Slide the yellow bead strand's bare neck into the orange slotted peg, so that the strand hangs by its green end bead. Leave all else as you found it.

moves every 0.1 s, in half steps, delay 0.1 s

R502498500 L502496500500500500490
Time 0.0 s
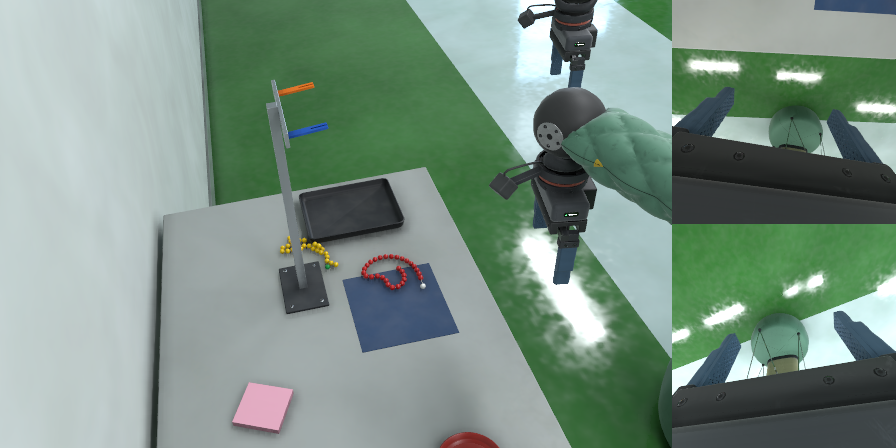C539 R599670547500600500500500600110e650632660 L563670428500600500500500600110e651635339

L496498504500498502500
L486502512500496504482
L468510524500492506500
L448516534500486510490
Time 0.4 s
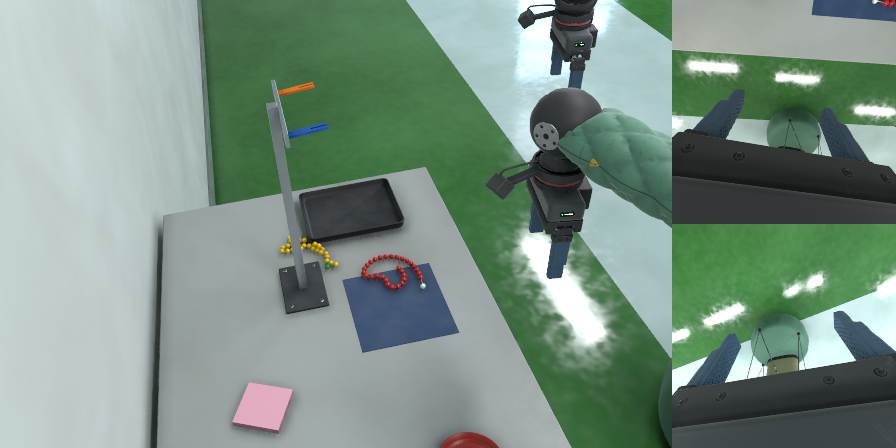C539 R599670546500600500500500600110e650632660 L561671429499600500499500600089e650635340

L430522544498482514500
L420524553498480518489e442498558
L418524555498480518500e442498562
L416526553496478520490e440504566
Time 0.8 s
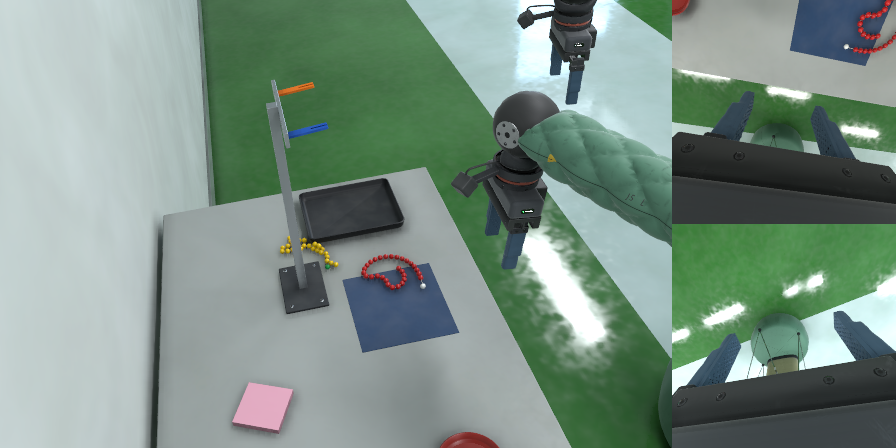C539 R599670546500600500500500600110e650632660 L545676439489599498485500599068e641635349

L414528553496478520500e438506572
L414526553496480518490e439506578
L414524555494478518500e439508584
L416526553494478520489e439510588
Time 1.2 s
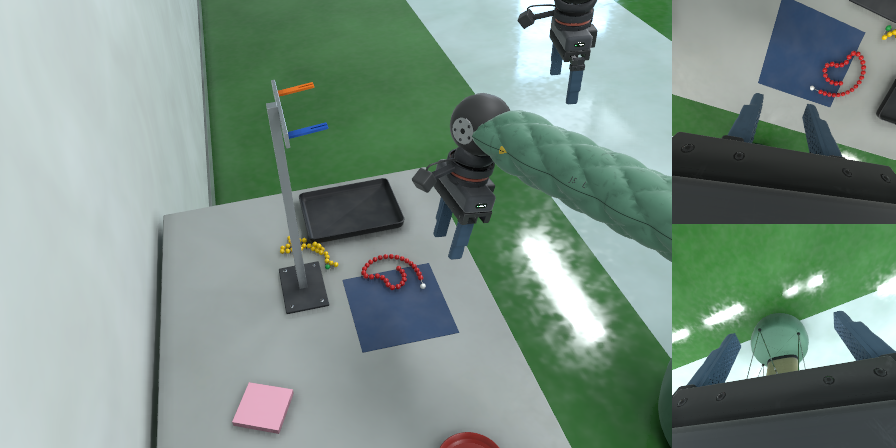C539 R599670547500600500500500600110e650632660 L528682448479597493471500596048e630634362

L416526553494478520500e441512592
L416524549494478518490e443516596
L416526551492480518500e443520604
L420526549492480516489e447522608
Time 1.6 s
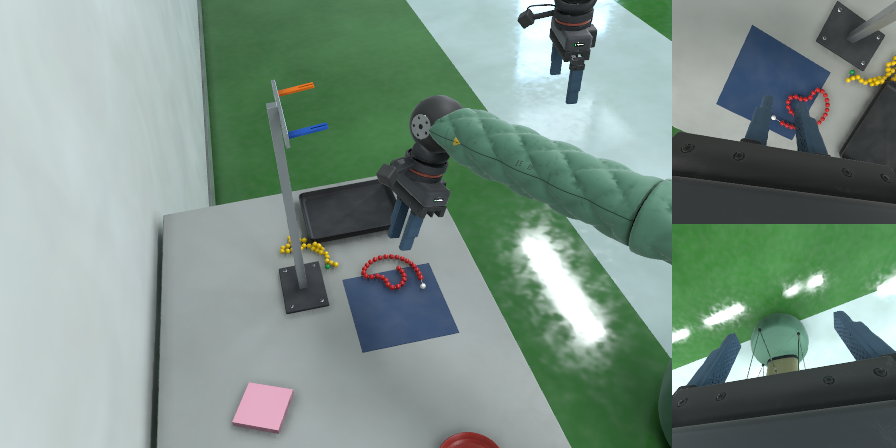C539 R599670547500600500500500600110e650632660 L507689461468593483454500589027e619635380

L422532548492480516500e449524614
L424532544492482514500
L428534542492484514500
L434540538492484512500
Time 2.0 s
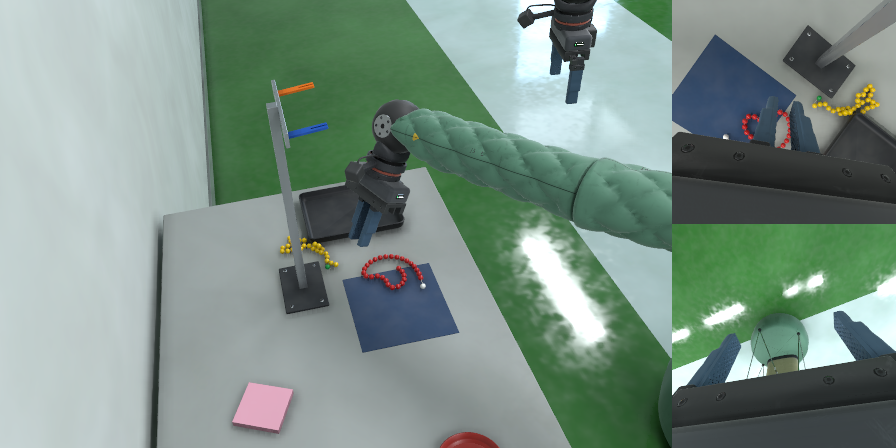C539 R599670547500600500500500600110e650632660 L490696471462588473442500582016e609638401

L440544534494486510500
L446546532494488508500
L460538522496492506500
L476528516498496504500e486538572
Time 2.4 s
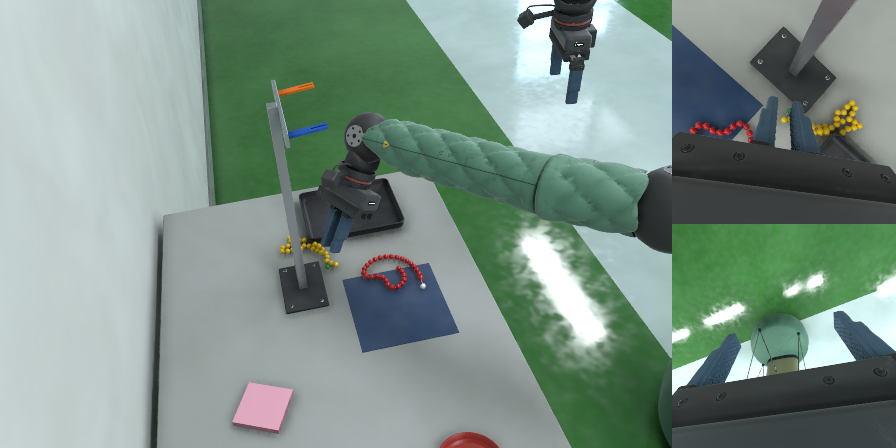C539 R599670547500600500500500600110e650632660 L477707479460585465434501575016e603647421

L490512504498498504500
L498502500
hold
hold
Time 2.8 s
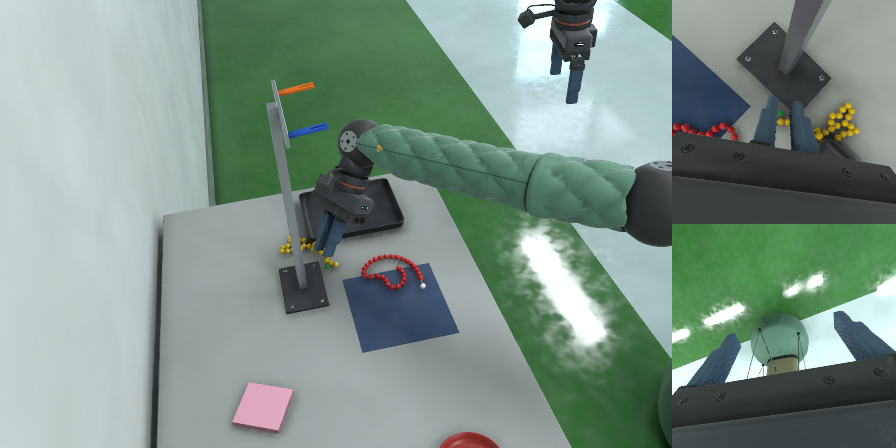C539 R599670547500600500500500600110e650631660 L475710480459584463433500574016e602649428

hold
hold
L504496498
L504494496
L504494494
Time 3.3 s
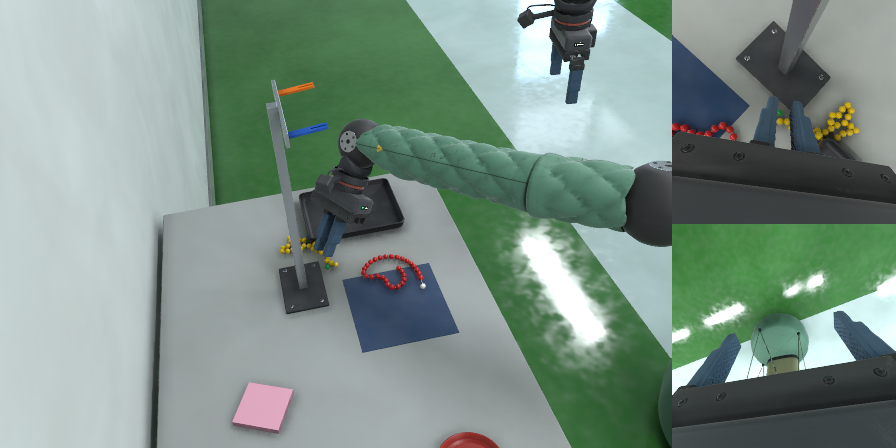C539 R599670547500600500500500600110e650632660 L475710480459584463433500575016e602649428

hold
hold
hold
L504502498
L504510500
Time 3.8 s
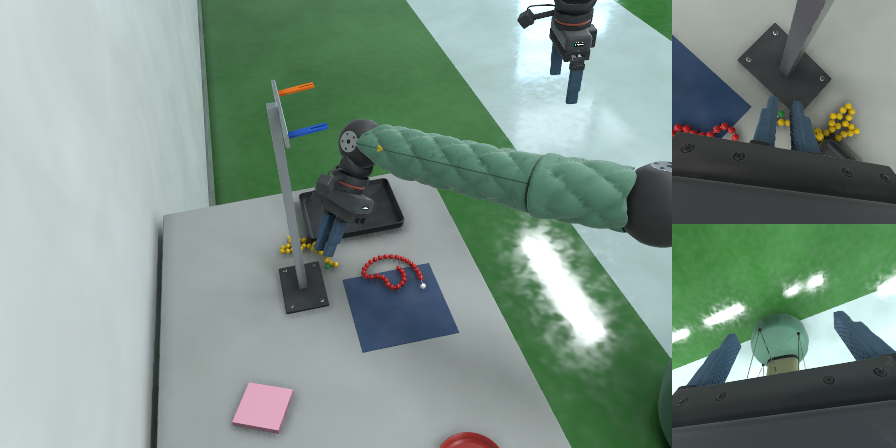C539 R599670547500600500500500600110e650632660 L475709480459584463433500574016e602649427

L502522500
L502530500500500502500
L502532498
L502526498
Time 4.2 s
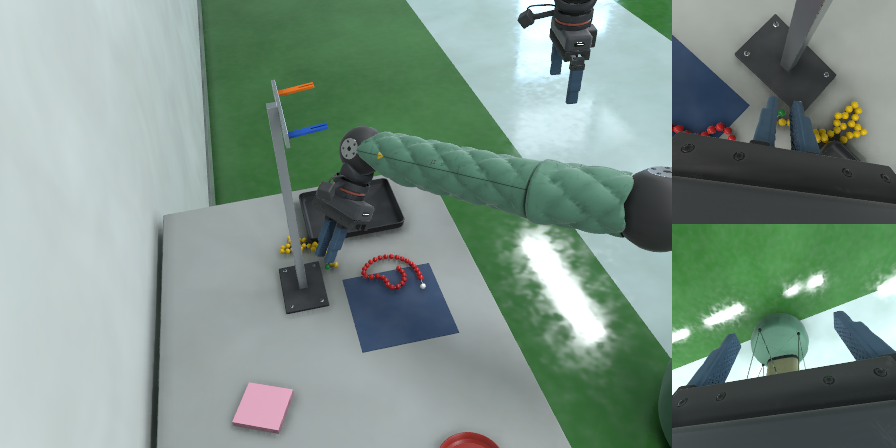C539 R599670547500600500500500600110e650632660 L475714480459583463433500574016e601652427

L504518498
L504512500
L502504498
hold
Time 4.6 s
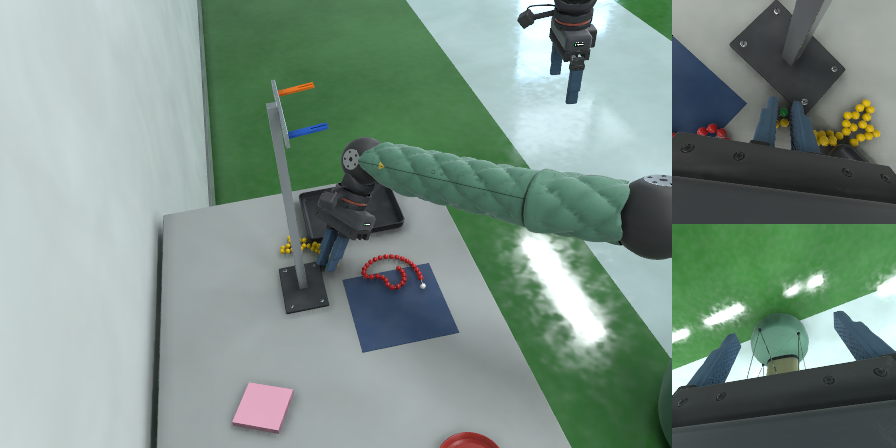C539 R599670547500600500500500600110e650632660 L475719480459583463433500574016e601655427

hold
hold
hold
L504496500
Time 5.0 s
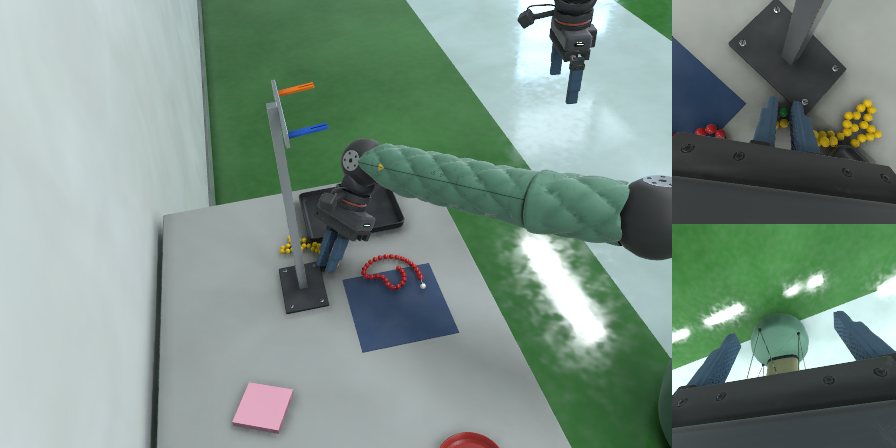C539 R599670547500600500500500600110e650632660 L475720480459583463433500574016e601655427

hold
hold
hold
L502496498500500500491
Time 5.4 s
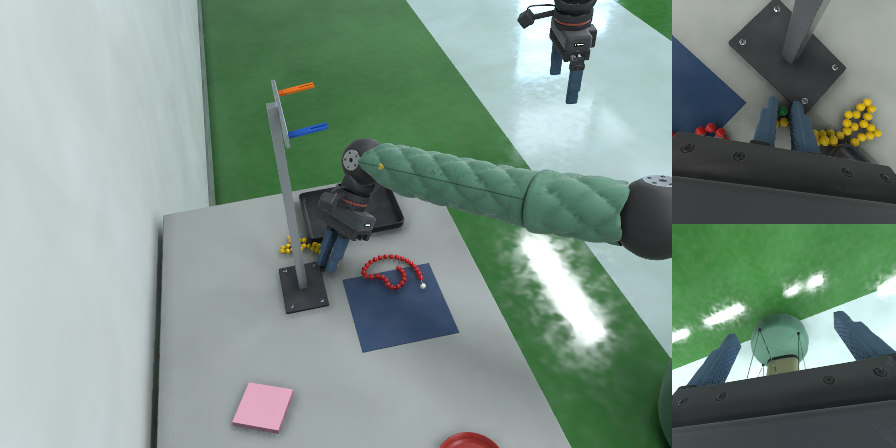C539 R599670547500600500500500600110e650632660 L475720480459583463433500574016e601655427

hold
hold
hold
hold
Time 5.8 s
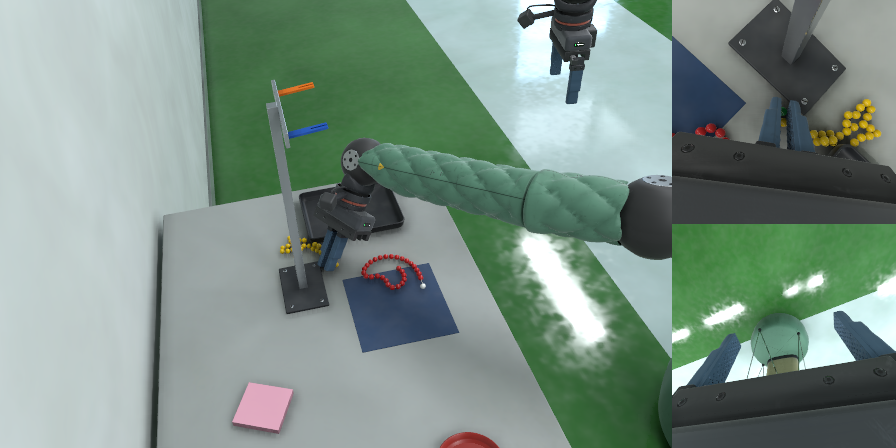C539 R599670547500600500500500600110e650632660 L475720480459583463433500574009e601655427

L504496498500500502497
hold
L502496498500500500500
hold
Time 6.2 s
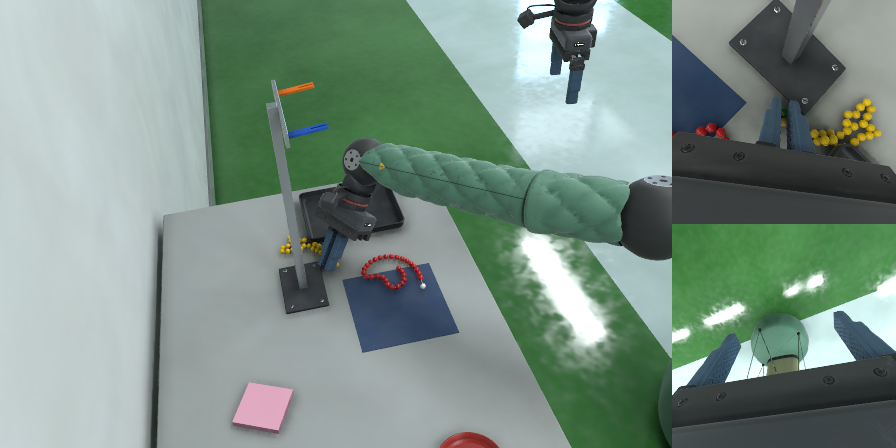C539 R599670547500600500500500600110e650632660 L475720480458583463433500574008e601655427

hold
hold
hold
hold
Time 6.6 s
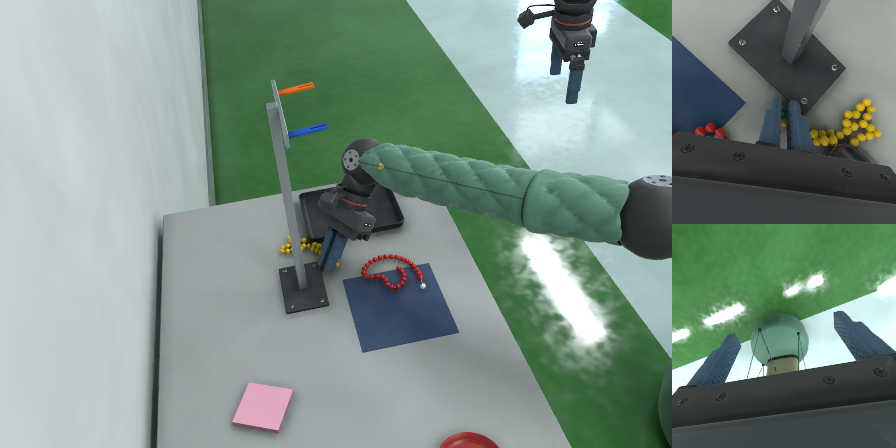C539 R599670547500600500500500600110e650632660 L475720480459583463433500574008e601655427

L502488498e496508528
L502476498
L504456500
L506440500
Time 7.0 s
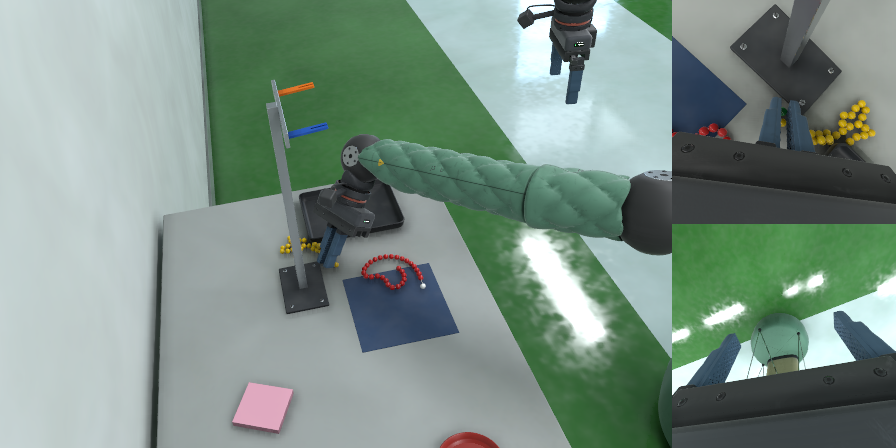C539 R599670547500600500500500600110e650632660 L475717480458583463433500575008e601653428

L510418500
L516404502500502502500e504464510
L524396504498506502500e508456502
L530390506498510502500e510452496
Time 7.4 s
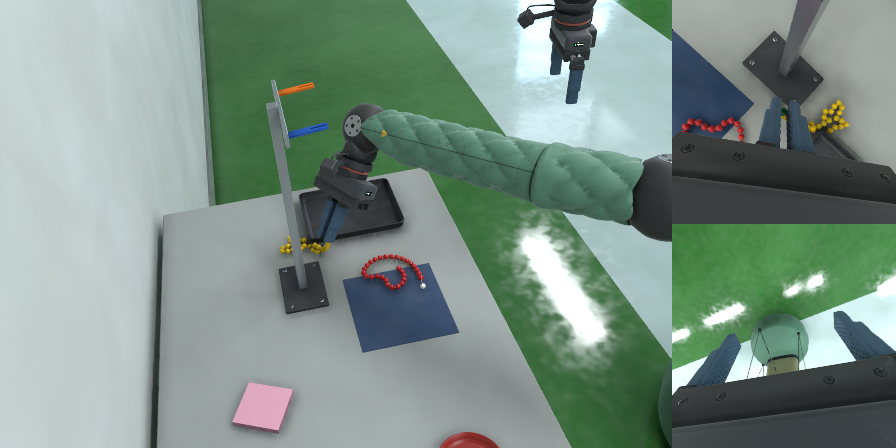C539 R599670547500600500500500600110e650632660 L477699481457583463434500575008e602645426

L536394508498514502500e512454488
L540392510496516504500e514454484
L540390508496516504500e516454484
L536392508498516504500e516456490
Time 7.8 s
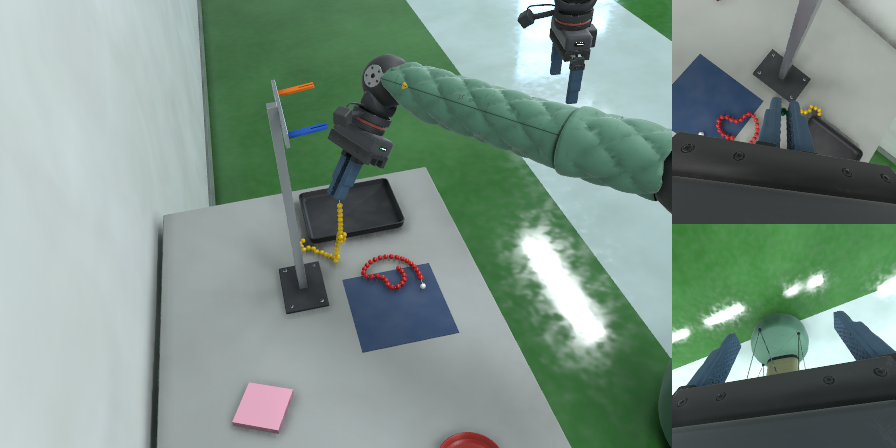C539 R599670547500600500500500600110e650632660 L485676483451580466443500582008e607631419

L526392506498518504500e514462494
L518394504498518504500e512468500
L512388502498518504500e512466506
L508392500498516504500e512470510
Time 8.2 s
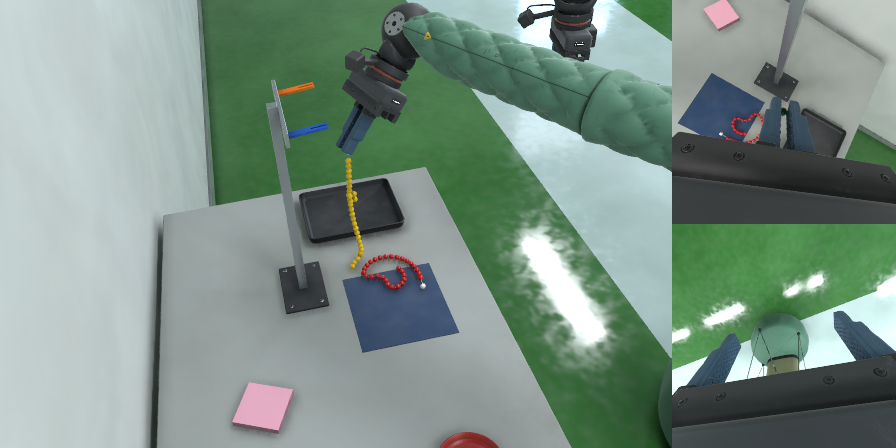C539 R599670547500600500500500600110e650632660 L489654485445578471454500589008e612619414

L506390500498516506500e510472514
L504392498498518506500e508476514
L504400496498518506500e506480512
L504408496498518506500e504482512
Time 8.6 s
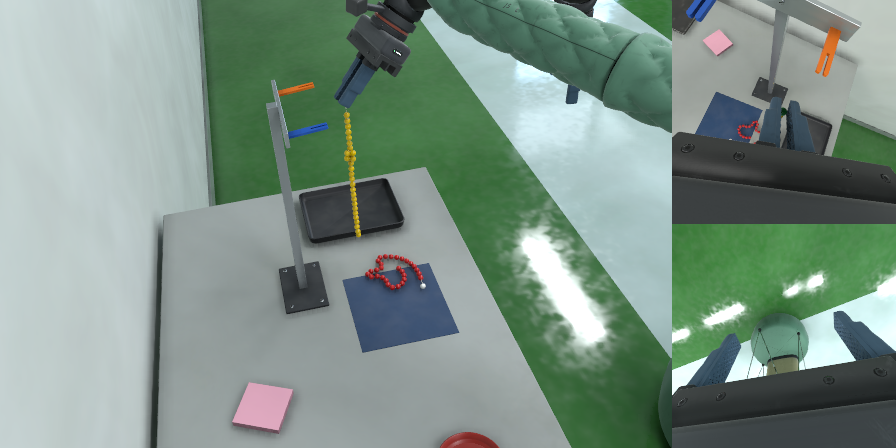C539 R599670547500600500500500600110e650632660 L490631485439576478466500594008e616611413

L506428498498518506500e502490508
L506444498500518506500e500496502
L504466496500516506500
L504484496498516506500
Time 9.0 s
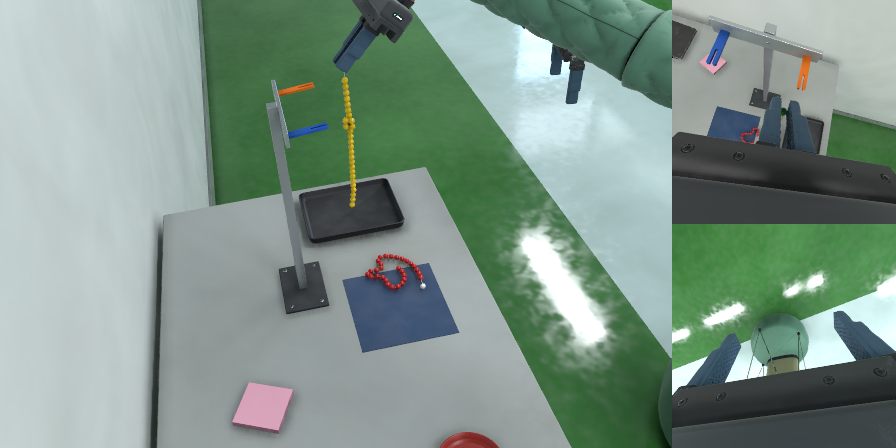C539 R599670547500600500500500600110e650632660 L491617485433573485478500598008e619605410

L506494496498514504500
L506496496500512504500
L504496498500508502500
L504498498500506502500
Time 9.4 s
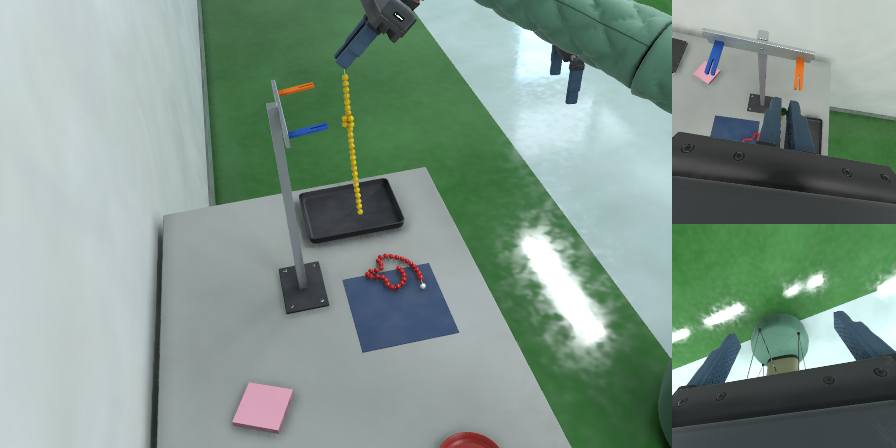C539 R599670547500600500500500600110e650632660 L491616485430571491488501599008e620606406

hold
hold
hold
hold
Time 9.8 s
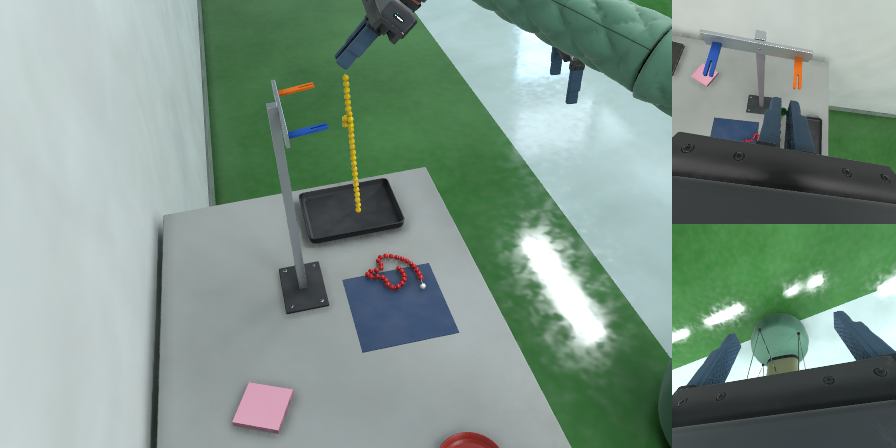C539 R599670547500600500500500600110e650632660 L491616485429570492490500599008e620606404

hold
hold
hold
hold
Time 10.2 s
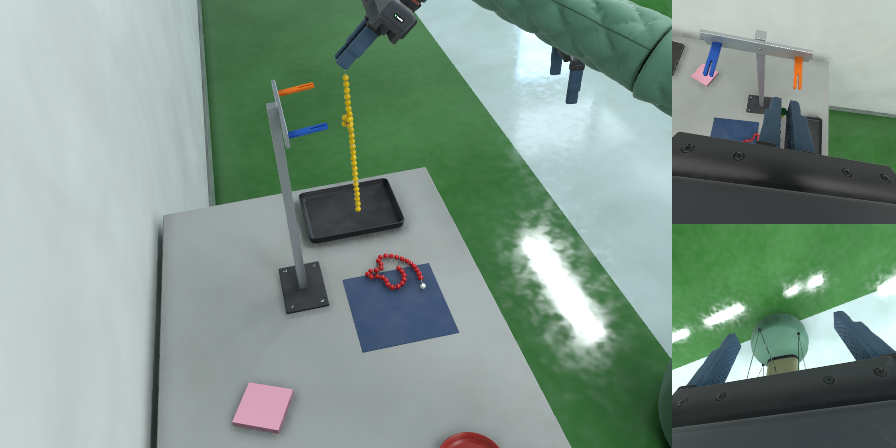C539 R599670547500600500500500600110e650632660 L491616485429570492490500599008e620606404

hold
hold
hold
hold
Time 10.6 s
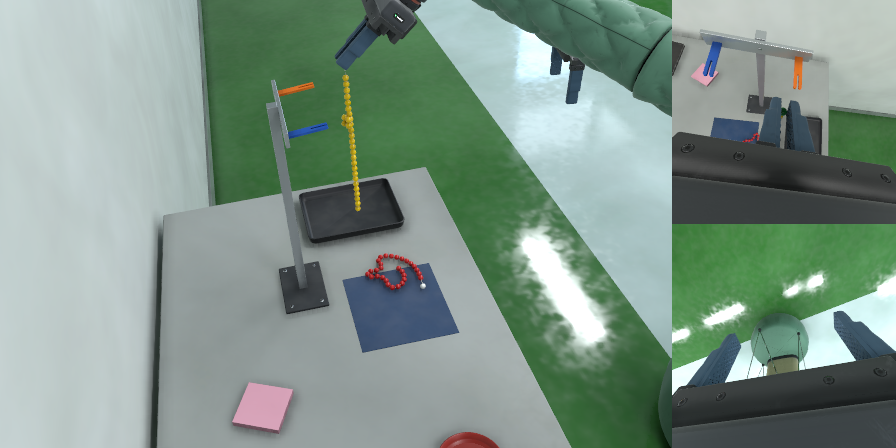C539 R599670547500600500500500600110e650632660 L491616485429570492490500599008e620606404

hold
hold
hold
hold
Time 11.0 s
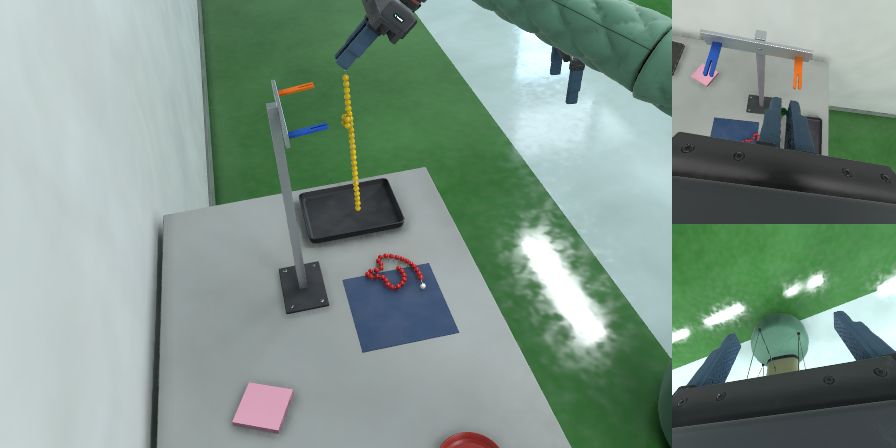C539 R599670547500600500500500600110e650632660 L491616485429570492490500599008e620606404

hold
hold
hold
hold
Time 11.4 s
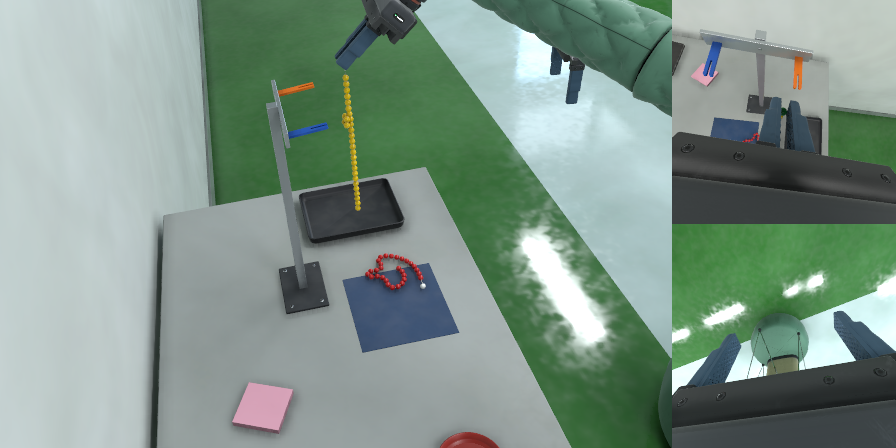C539 R599670547500600500500500600110e650632660 L491616485429570492490500599008e620606404

hold
hold
hold
hold
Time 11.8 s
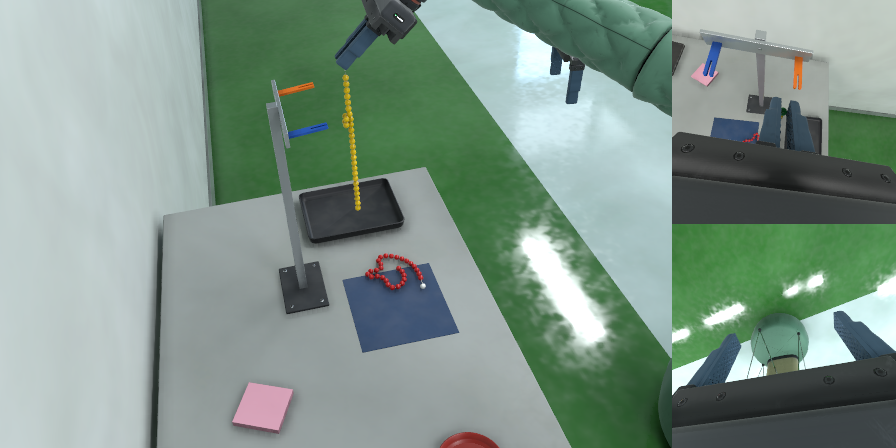C539 R599670547500600500500500600110e650632660 L491616485429570492490500599008e620606404

hold
hold
hold
hold
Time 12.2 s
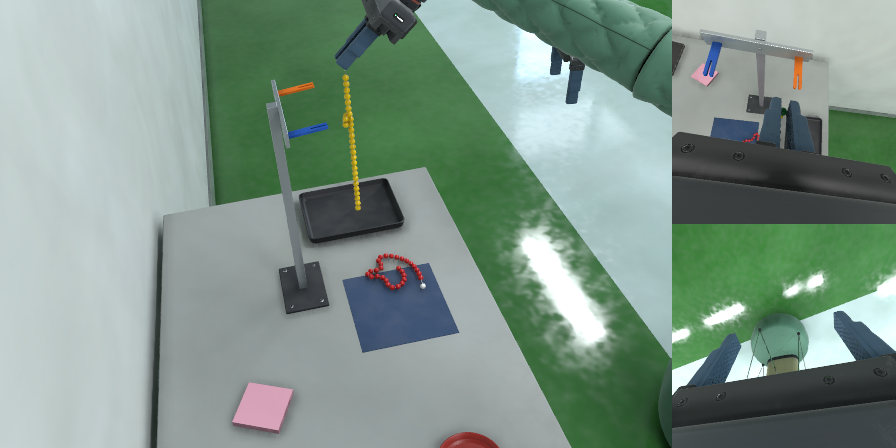C539 R599670547500600500500500600110e650632660 L491616485429570492490500599008e620606404

hold
hold
hold
hold
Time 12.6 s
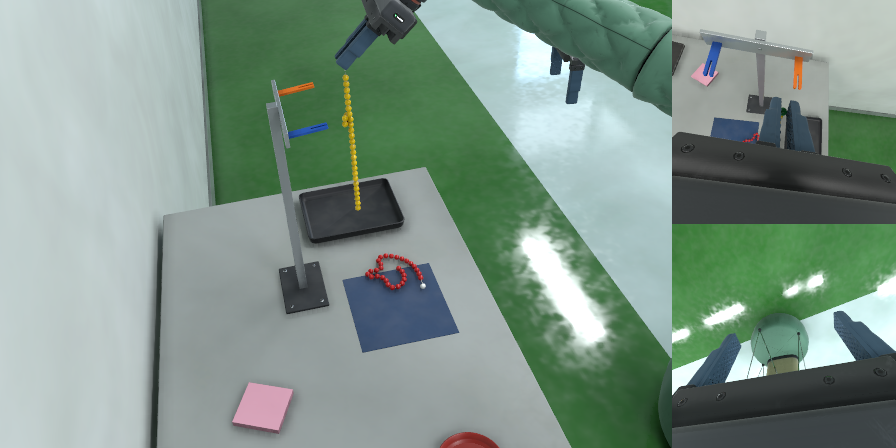C539 R599670547500600500500500600110e650632660 L491616485429570492490500599008e620606404

hold
hold
hold
hold
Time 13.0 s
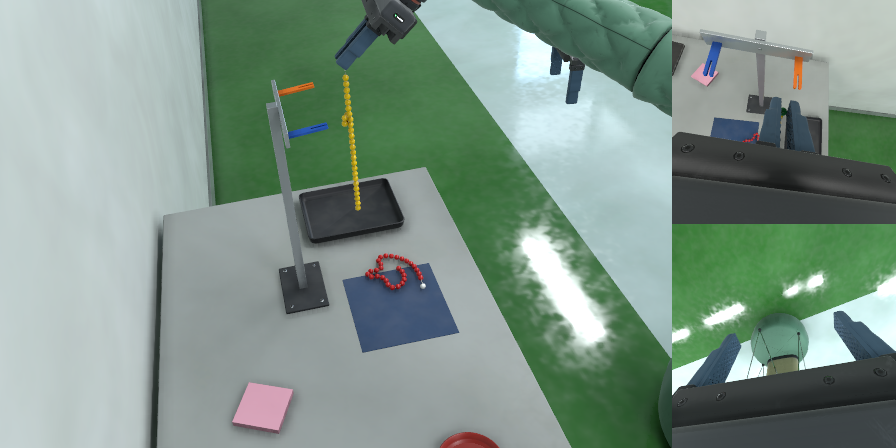C539 R599670547500600500500500600110e650632660 L491616485429570492490500599008e620606404

hold
hold
hold
hold
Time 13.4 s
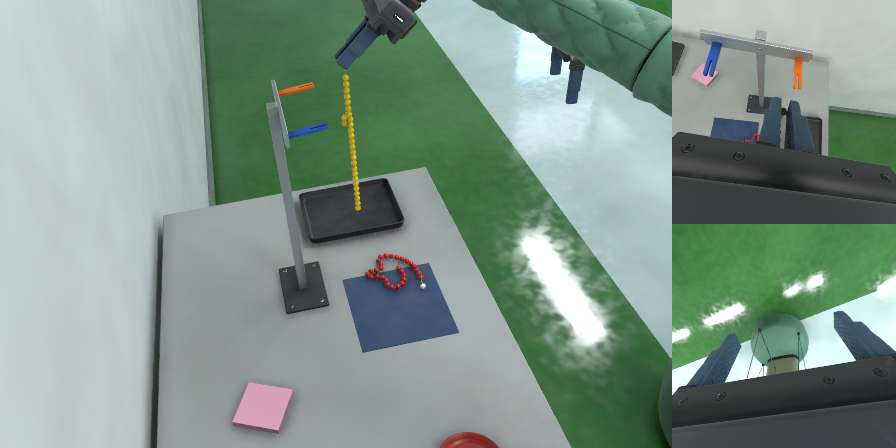C539 R599670547500600500500500600110e650632660 L491616485429570492490500599008e620606404

hold
hold
hold
hold
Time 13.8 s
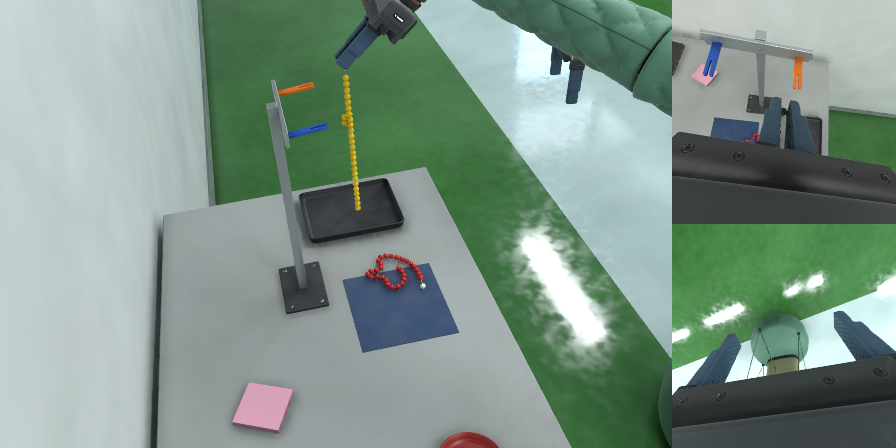C539 R599670547500600500500500600110e650632660 L491616485429570492490500599008e620606404

hold
hold
hold
hold
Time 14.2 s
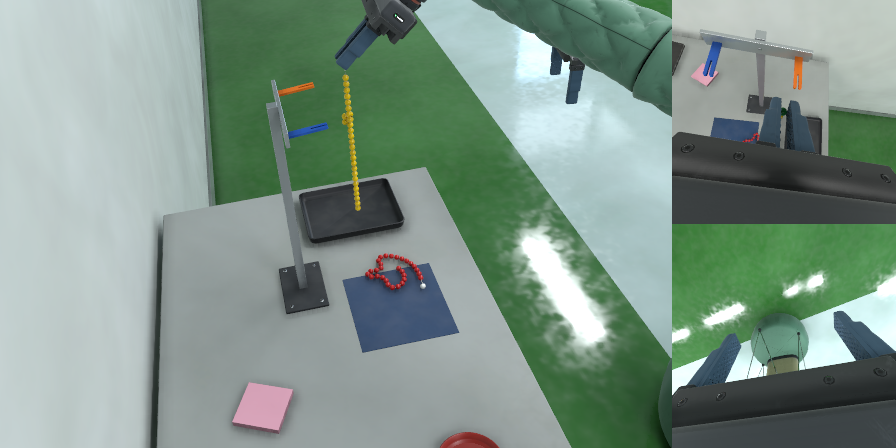C539 R599670547500600500500500600110e650632660 L491616485429570492490500599008e620606404

hold
hold
hold
hold
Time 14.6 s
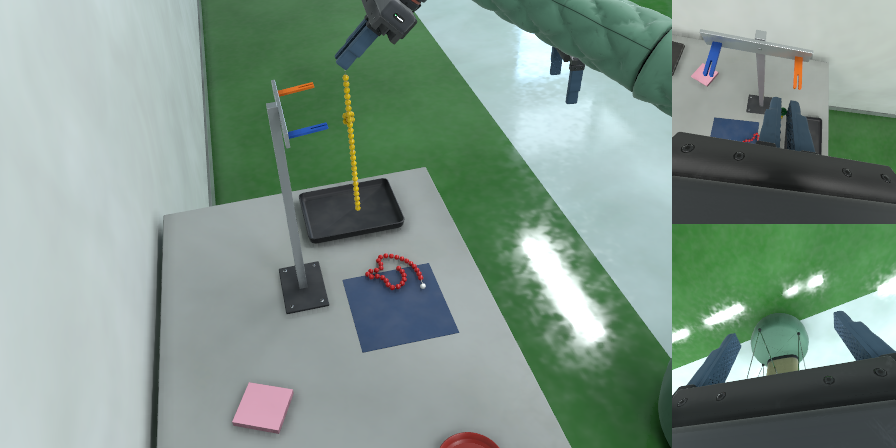C539 R599670547500600500500500600110e650632660 L491616485429570492490500599008e620606404

hold
hold
hold
hold
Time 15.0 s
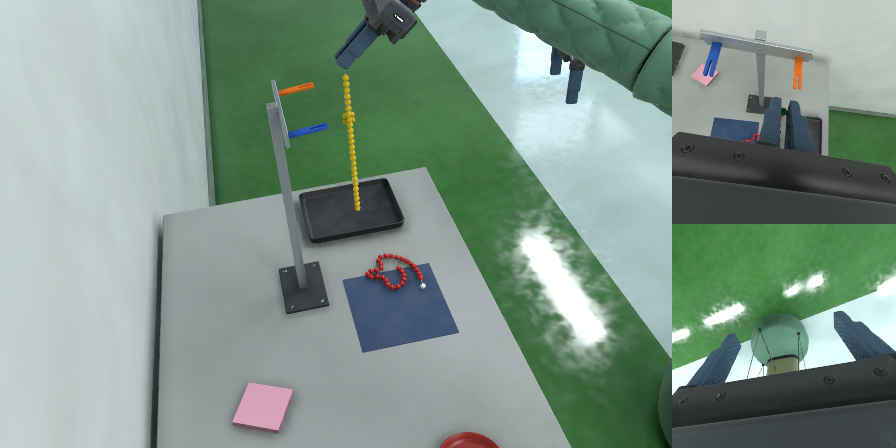C539 R599670547500600500500500600110e650632660 L491616485429570492490500599008e620606404

hold
hold
hold
hold
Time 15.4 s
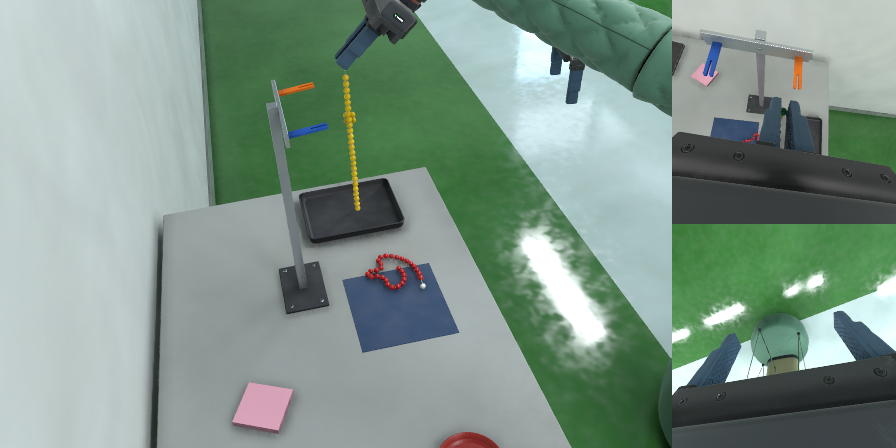C539 R599670547500600500500500600110e650632660 L491616485429570492490500599008e620606404

hold
hold
hold
hold
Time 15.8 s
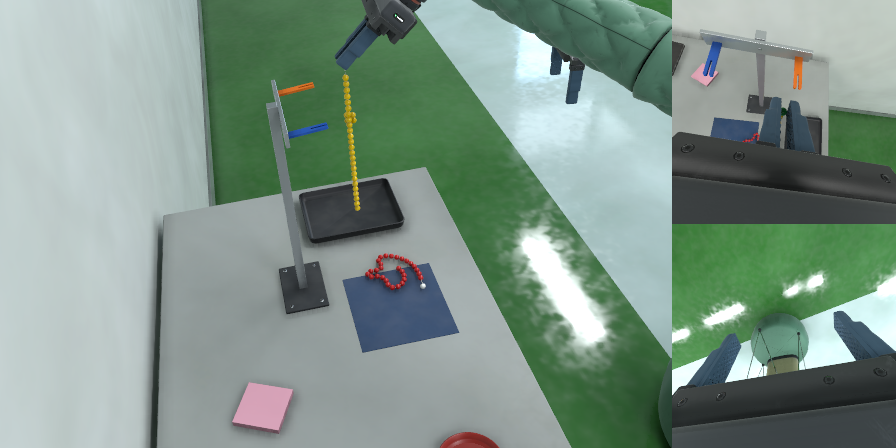C539 R599670547500600500500500600110e650632660 L491616485429570492490500599008e620606404

hold
hold
hold
hold
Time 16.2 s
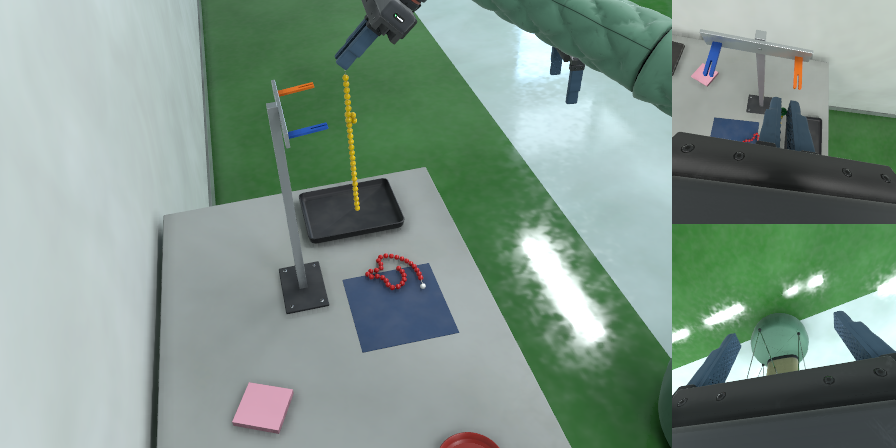C539 R599670547500600500500500600110e650632660 L491616485429570492490500599008e620606404

hold
hold
hold
hold
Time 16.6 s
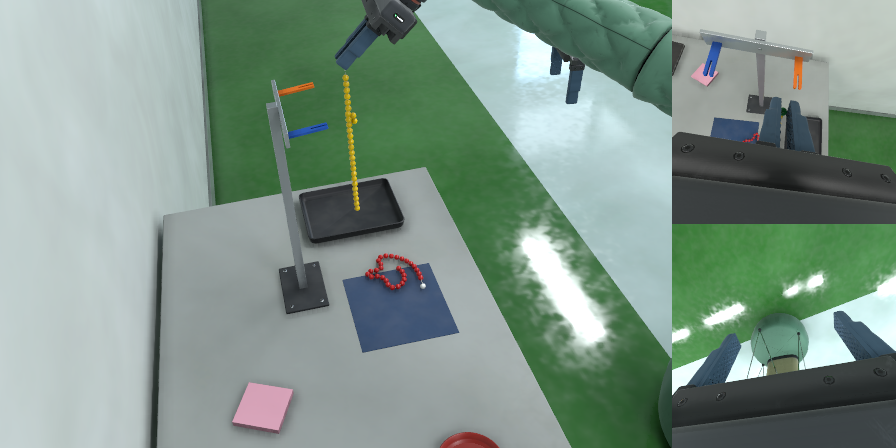C539 R599670547500600500500500600110e650632660 L491616485429570492490500599008e620606404

hold
hold
hold
hold
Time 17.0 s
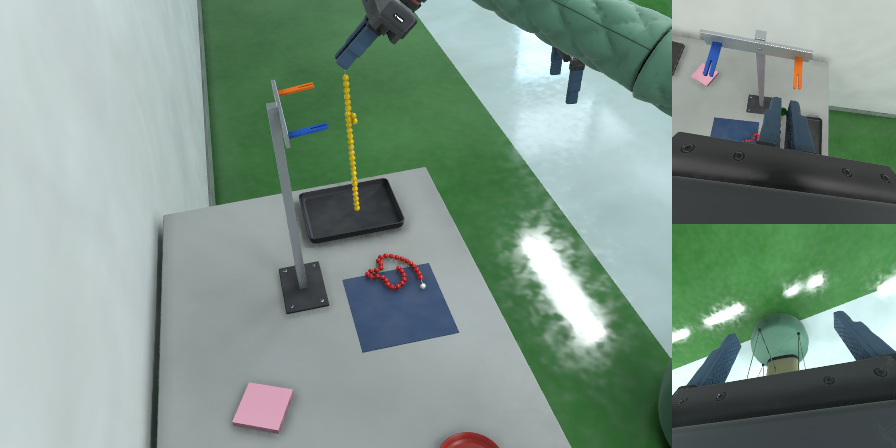C539 R599670547500600500500500600110e650632660 L491616485429570492490500599008e620606404

hold
hold
hold
hold
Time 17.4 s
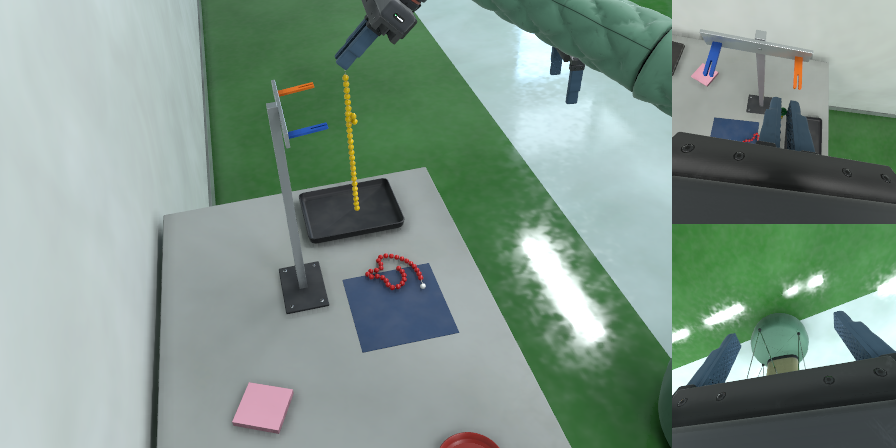C539 R599670547500600500500500600110e650632660 L491616485429570492490500599008e620606404

hold
hold
hold
hold
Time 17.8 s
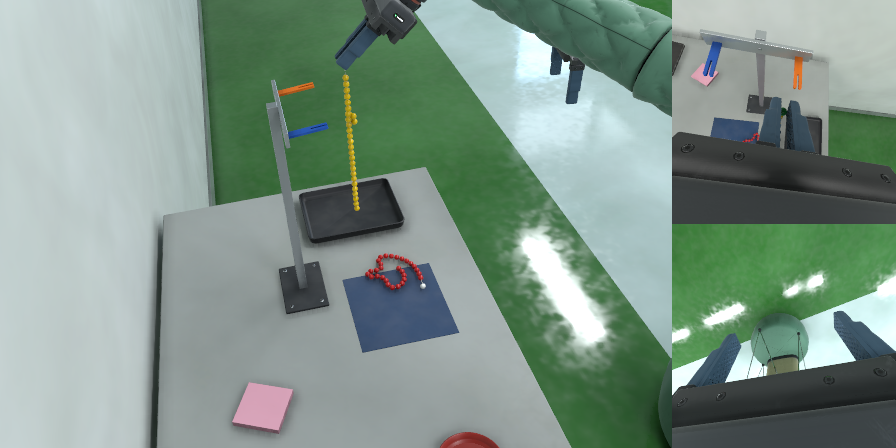C539 R599670547500600500500500600110e650632660 L491616485429570492490500599008e620606404

hold
hold
hold
hold
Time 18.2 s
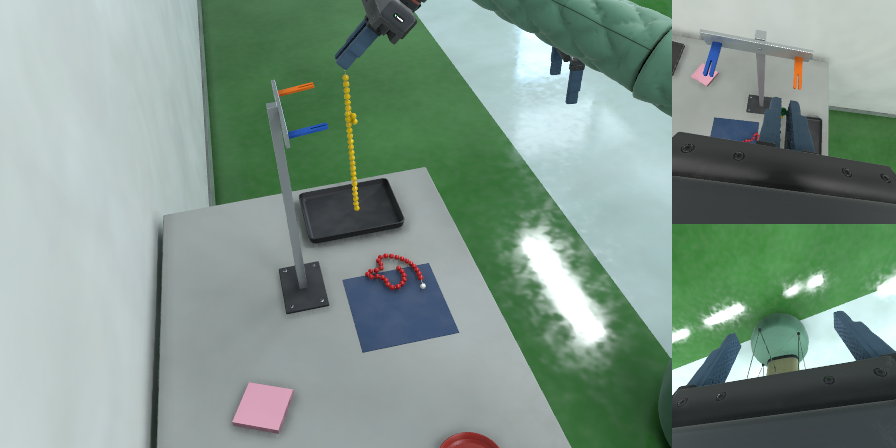C539 R599670547500600500500500600110e650632660 L491616485429570492490500599008e620606404

hold
hold
hold
hold
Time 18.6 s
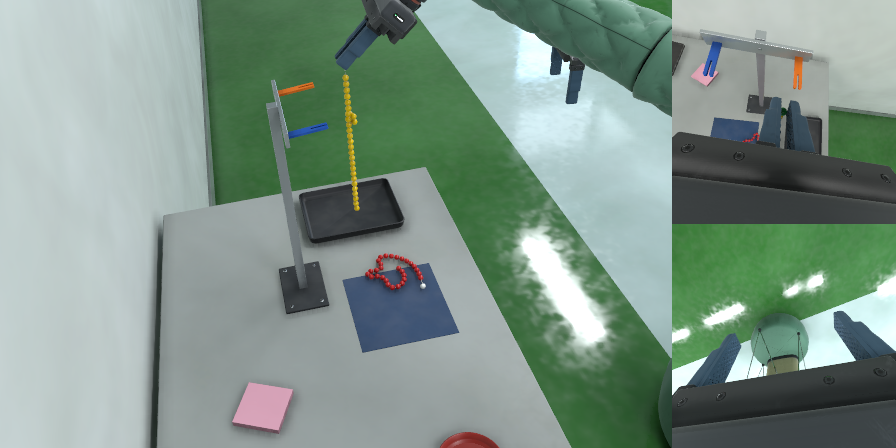C539 R599670547500600500500500600110e650632660 L491616485429570492490500599008e620606404

hold
hold
hold
hold
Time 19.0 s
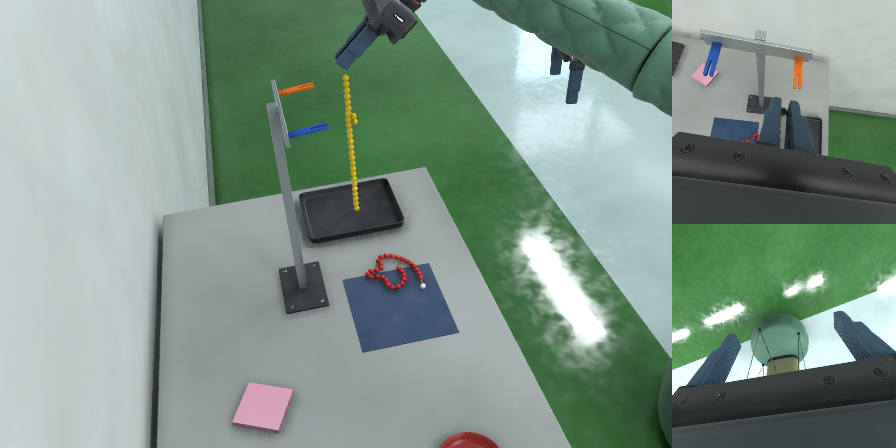C539 R599670547500600500500500600110e650632660 L491616485429570492490500599008e620606404

hold
hold
hold
hold
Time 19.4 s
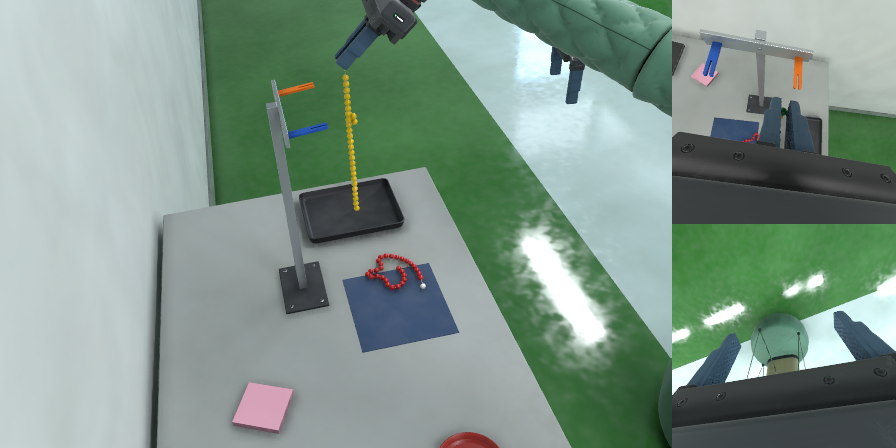C539 R599670547500600500500500600110e650632660 L491616485429570492490500599008e620606404

hold
hold
hold
hold
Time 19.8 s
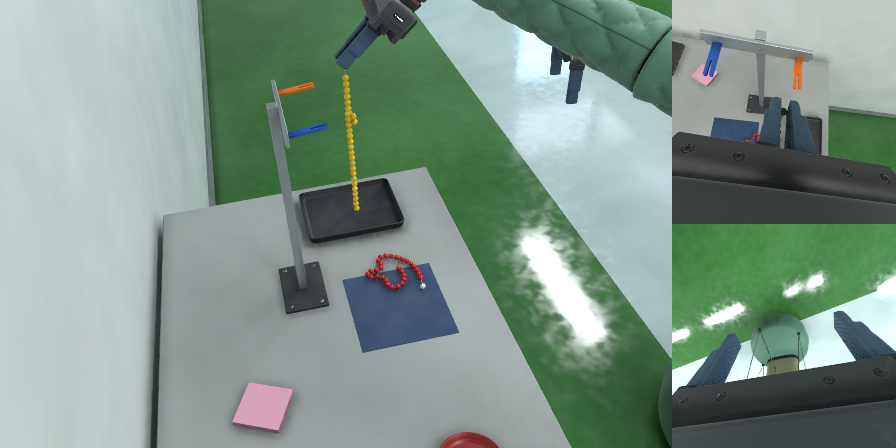C539 R599670547500600500500500600110e650632660 L491616485429570492490500599008e620606404

hold
hold
hold
hold
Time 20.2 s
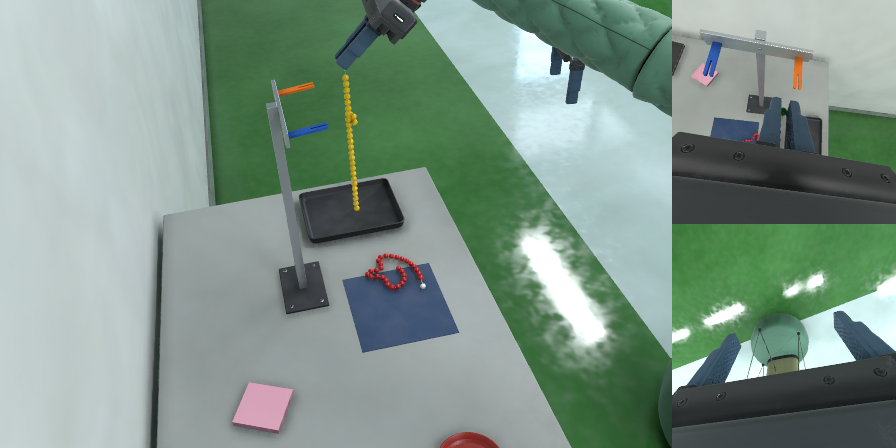C539 R599670547500600500500500600110e650632660 L491616485429570492490500599008e620606404

hold
hold
hold
hold
